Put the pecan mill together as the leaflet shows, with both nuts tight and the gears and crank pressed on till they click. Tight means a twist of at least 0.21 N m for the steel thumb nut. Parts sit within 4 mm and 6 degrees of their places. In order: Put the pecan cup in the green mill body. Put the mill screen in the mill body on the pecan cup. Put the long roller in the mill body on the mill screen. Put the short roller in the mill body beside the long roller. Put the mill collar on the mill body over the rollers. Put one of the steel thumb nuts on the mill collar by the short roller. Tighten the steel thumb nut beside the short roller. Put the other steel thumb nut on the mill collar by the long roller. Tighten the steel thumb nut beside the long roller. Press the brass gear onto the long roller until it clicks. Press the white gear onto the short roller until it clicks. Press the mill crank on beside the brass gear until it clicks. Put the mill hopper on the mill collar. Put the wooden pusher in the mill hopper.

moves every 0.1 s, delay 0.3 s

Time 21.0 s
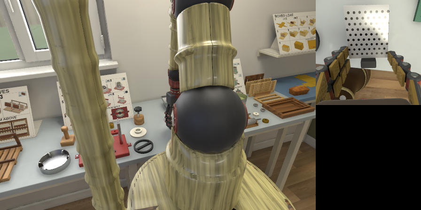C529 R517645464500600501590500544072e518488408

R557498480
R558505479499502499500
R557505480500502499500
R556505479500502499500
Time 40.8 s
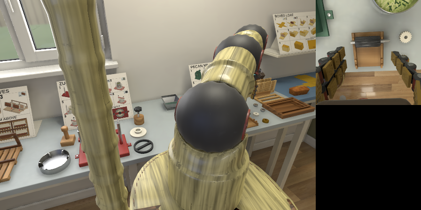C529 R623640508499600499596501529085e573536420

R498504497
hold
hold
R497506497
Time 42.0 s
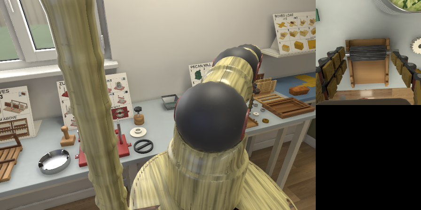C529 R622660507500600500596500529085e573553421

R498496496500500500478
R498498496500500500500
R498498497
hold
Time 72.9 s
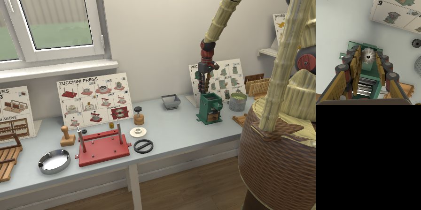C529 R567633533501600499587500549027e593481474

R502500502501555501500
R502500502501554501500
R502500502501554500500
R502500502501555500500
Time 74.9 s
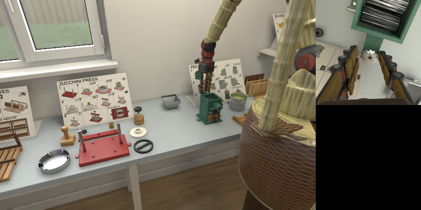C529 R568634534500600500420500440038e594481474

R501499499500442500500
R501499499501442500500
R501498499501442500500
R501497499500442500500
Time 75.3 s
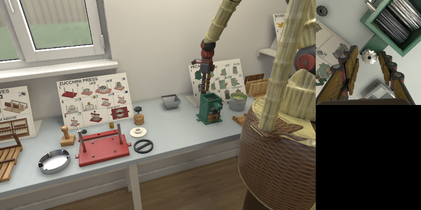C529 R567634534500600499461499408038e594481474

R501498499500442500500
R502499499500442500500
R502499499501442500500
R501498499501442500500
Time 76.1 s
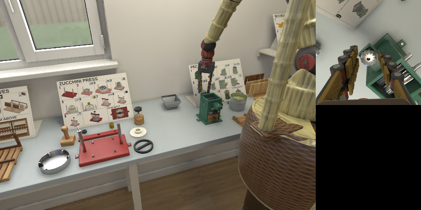C529 R567634534499600500595501469038e594481474

R502498499500442500500
R501499499501442500500
R501499499501442500500
R501498499500442500500
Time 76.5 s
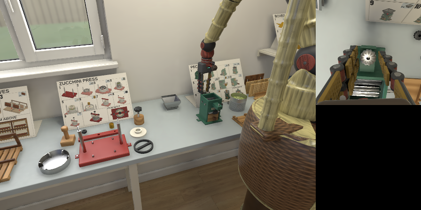C529 R567633534500600499587500550038e593481474

R502498499500442500500
R502498499500442500500
R502498499501442500500
R501498499501442500500
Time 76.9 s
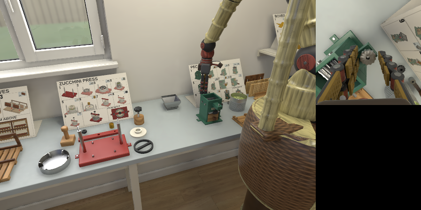C529 R567634534500600500522500598038e593481474

R501499499501442500500
R501499499500442500500
R502498499500442500500
R502498499500442500500
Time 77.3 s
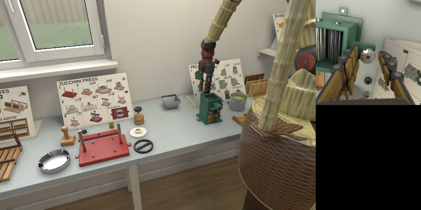C529 R567634534500600500443500582038e594481474

R501498499501445500500
R501498499501465500500
R501498499500486500500
hold
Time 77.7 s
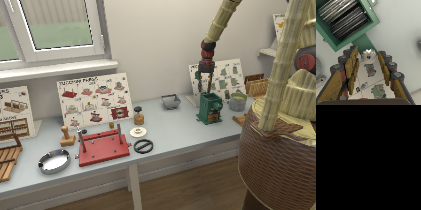C529 R568634534500600499401500513038e594481474

hold
R501498499
R500498498500500500478
hold
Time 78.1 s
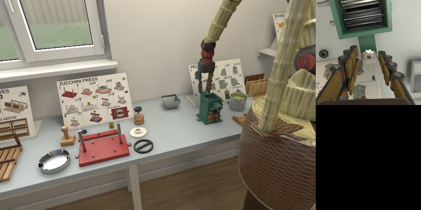C529 R567633534500600499402500481038e594481474

hold
R501498499
hold
hold
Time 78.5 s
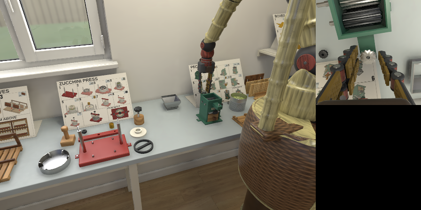C529 R567633534500600499402500481037e594481474

hold
hold
R501498499501504500500
R501498499500522500500
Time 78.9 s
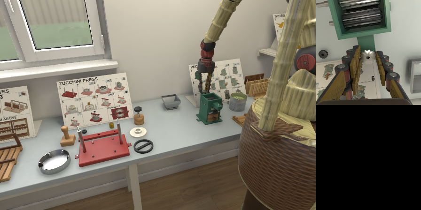C529 R567633534500600499402500481027e593481474

R501498500500542500500
R501498500500552500500
R501498499500554500500
R501498499500555501500
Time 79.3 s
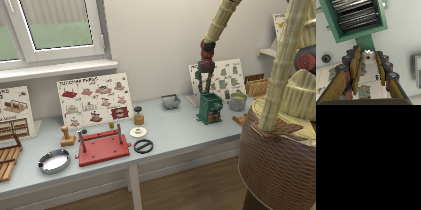C529 R567633534500600499400500501027e593481474

R501498499500555501500
R501498499500554501500
R501498499500554501500
R501498499500555501500
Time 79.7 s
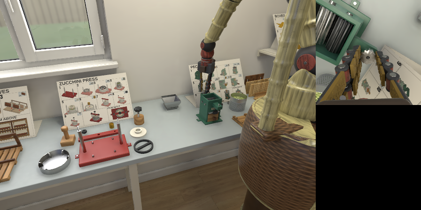C529 R567633534500600500430500571027e593481474

R500498499500555501500
R500498499500555501500
R500498500500554501500
R500498500500554501500
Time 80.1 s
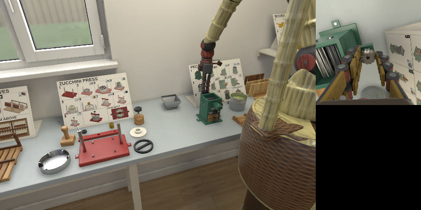C529 R567633534500600500500500600027e593481474

R500498500500555501500
R500498500500555501500
R500498500500554501500
R500498500500554501500
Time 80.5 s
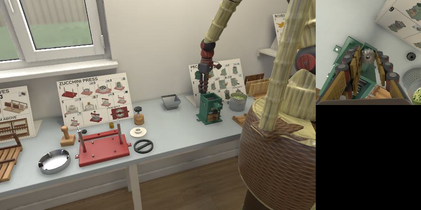C529 R567634534500600500570500572027e593481474

R500498500501555501500
R500498500501555501500
R500498500501555501500
R500498501500554501500
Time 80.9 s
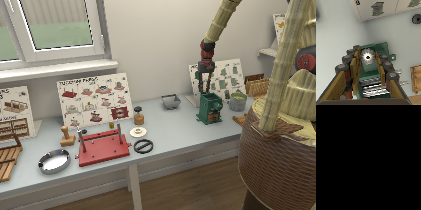C529 R567634533501600499600499502027e593481474

R500498501500554501500
R501498501501555501500
R501498501501555501500
R501498501501555501500
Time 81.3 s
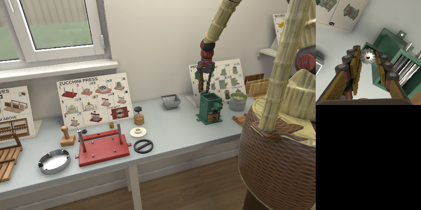C529 R567634533501600499573499431027e593481474

R501498500501554500500
R501497500501554500500
R501497500501555500500
R501497500501555500500
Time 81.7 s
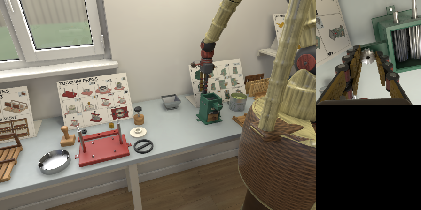C529 R567634533500600499503499400027e593481474

R501497500501551500510
R501497500501533500500
hold
hold
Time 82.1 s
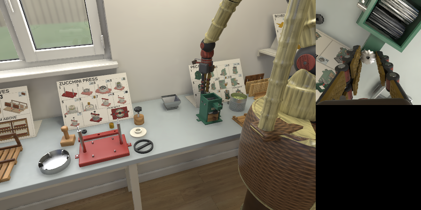C529 R567634534500600499432499427027e593481474

R502498499500500500500
hold
R502499499500496500500
R501499498500476500500
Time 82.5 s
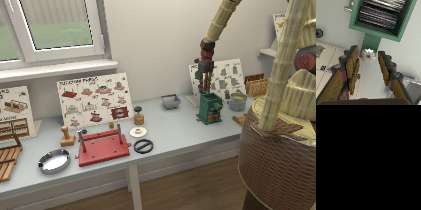C529 R567633534500600500419500442037e593481473

R501499498500456500500
R501498498500445500500
R501498499500442500500
R502498499500441500500
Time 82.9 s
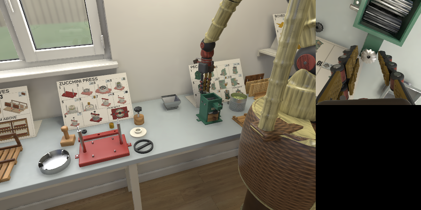C529 R567633534500600500433500426037e593481474

R502499499501442500500
R502499499501442500500
R501498499500442500500
R501497500500442500500
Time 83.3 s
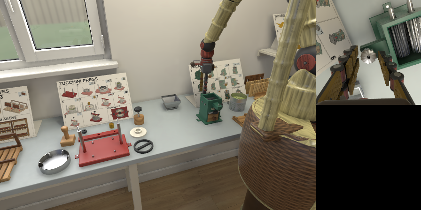C529 R567633534500600499509499400037e593481474

R501498500500442500500
R502499499500442500500
R502499499500442500500
R501498499500442500500
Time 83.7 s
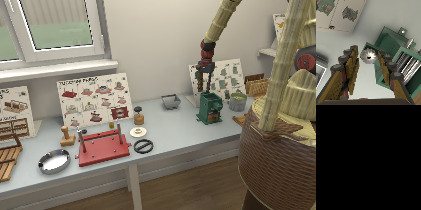C529 R567633534500600500580500440037e594481473

R501498499501442500500
R501498499501442500500
R501498499501442499500
R501498500500442499500
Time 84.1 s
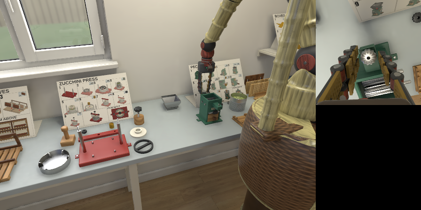C529 R567633534500600499598501518037e594481474

R501498499500442500500
R501498499500442500500
R502498499501442500500
R501498499501442500500
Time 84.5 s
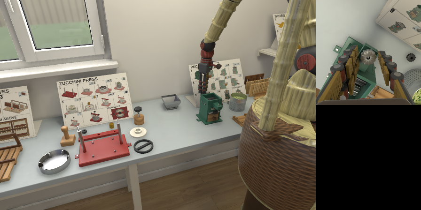C529 R567633534500600499553500585037e593481473

R501498499500442500500
R501498499500442500500
R501499500500442500500
R501499499501442500500
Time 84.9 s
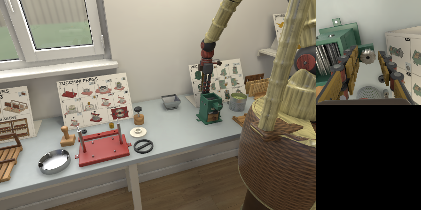C529 R567633534500600500473500596037e594481473

R501498499501442500500
R501498499501442500500
R501498499500446500500
R501498499500465500500
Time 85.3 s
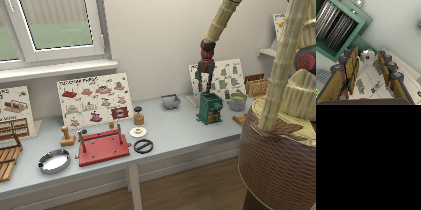C529 R567634534500600500411500545037e594481473

R502498499500486500500
hold
hold
R501498499500500500479
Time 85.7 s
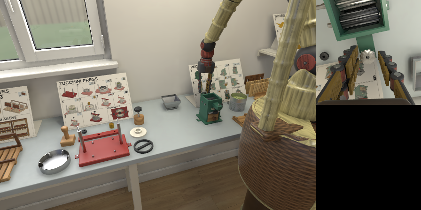C529 R567633534500600500401500485037e594481473

hold
hold
hold
hold
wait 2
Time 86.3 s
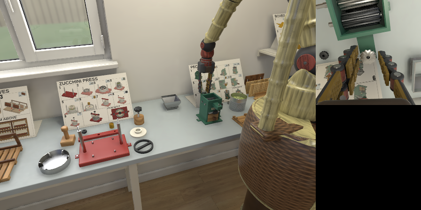C529 R567633534500600499401500484035e594481473

hold
R501498499500504500500
R501498499500523500500
R501498499500544500500
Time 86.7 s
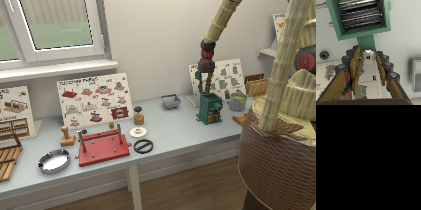C529 R567633534500600499401500484028e594481473

R501498499500556501500
R500498499500558501500
R500498500500558500500
R500498500500558500500
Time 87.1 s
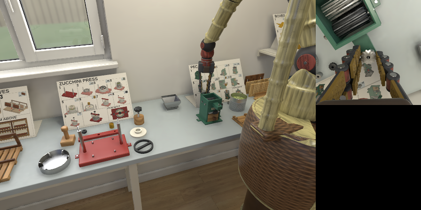C529 R567633534500600500403500525028e594481473

R500498500500558501500
R500498500500558501500
R501498500500558501500
R501498500500558500500
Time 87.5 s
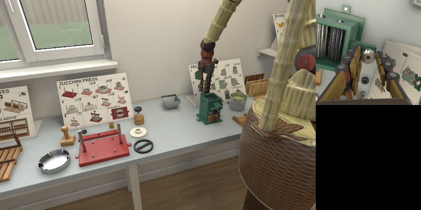C529 R567633534500600499453501588027e593481473

R501498500500558500500
R501498500500558501500
R501498500501559501500
R501498500501559501500
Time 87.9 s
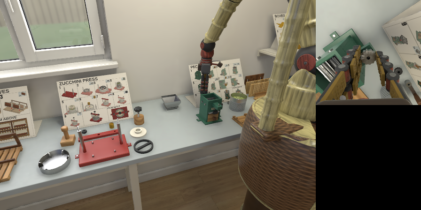C529 R567634534500600499533501594027e593481473

R501498500500558501500
R501498500500558501500
R501498499500558501500
R501498499500558501500
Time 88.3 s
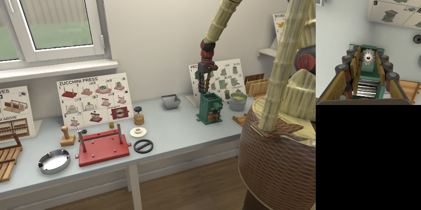C529 R567634534500600500592500538027e593481473

R501498499500558501500
R501498499500558501500
R501498499500558501500
R500497499500558501500
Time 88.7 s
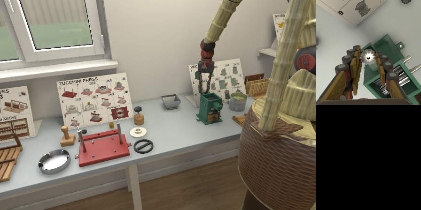C529 R567634534500600499591499458027e593481473

R500497499500558500500
R500497499500558500500
R500497500500558501500
R500497500501558501500
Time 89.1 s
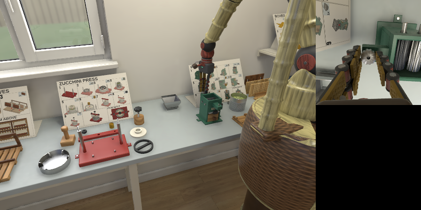C529 R567634534500600499530499405027e594481474

R500497500501558501500
R500497500500555501511
R500497500500535500500
R500497500500514500500
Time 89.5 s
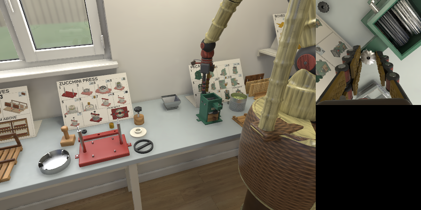C529 R567634534500600499450500413027e594481473

hold
hold
hold
R502499499500496501500
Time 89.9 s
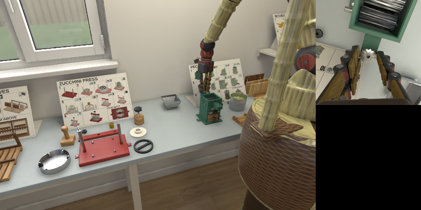C529 R567633534500600499419500441034e593481473

R502499499500477500500
R501498499501456500500
R501498499501444500500
R501498499500442500500
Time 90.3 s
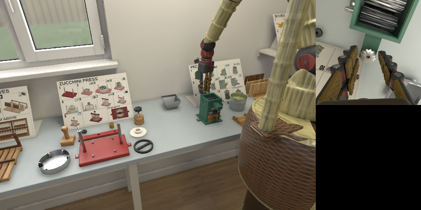C529 R567633534500600499422499437038e594481473

R502499498500442500500
R502498499500442500500
R502498499500442500500
R501498499500442500500
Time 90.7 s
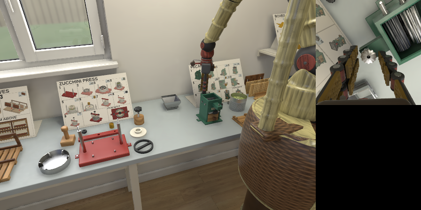C529 R567633534500600500489500401038e594481473

R501499499500442500500
R501498499501442500500
R501498500501442500500
R502498499500442500500
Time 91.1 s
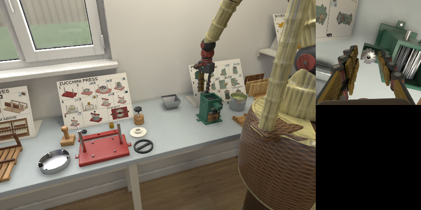C529 R567633534500600499566500425038e594481473

R502499499500442499500
R501498499501442500500
R501498499501442500500
R501498499500442500500
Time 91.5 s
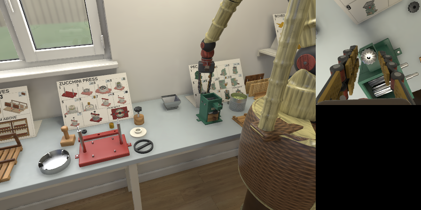C529 R567633534500600499600500498038e594481473

R501499499500442499500
R501499500500442500500
R501498500500442500500
R502498499501442500500
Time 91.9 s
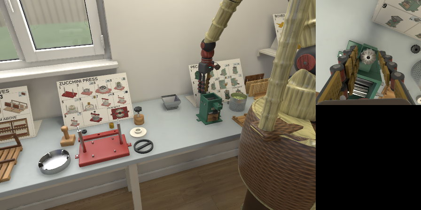C529 R567633534500600499569501572038e594481473

R501498499501441500500
R501498498500442500500
R501498499500442500500
R501498499501442500500
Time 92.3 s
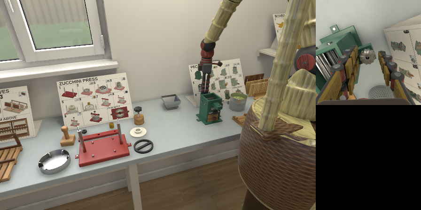C529 R567634534500600500493500600038e594481473

R501498500501442500500
R501498499500442500500
R501499499500442500500
R501499499501446500500
